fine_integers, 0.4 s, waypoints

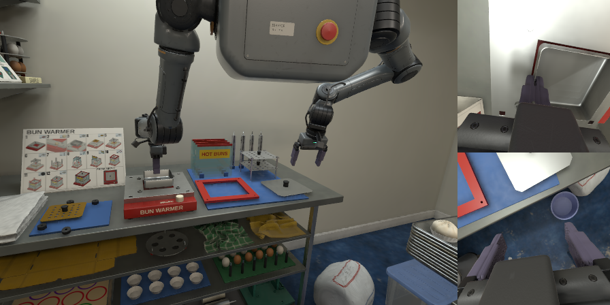R 296 -225 217, 34 1 -94, 0 -100 -1, 94. L 490 392 108, -3 -1 -100, -97 -24 3, 2. Base. Camera -614 198 482, 96 -12 -25, -11 -99 5
29570,-22516,21701,-30865,24,-5449,9400,49015,39175,10773,24552,-19157,-280,238,0,0,0

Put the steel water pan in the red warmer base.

29578,-22499,21700,-30863,24,-5447,9400,49011,39238,9820,24459,-18973,-510,23,1,4,1
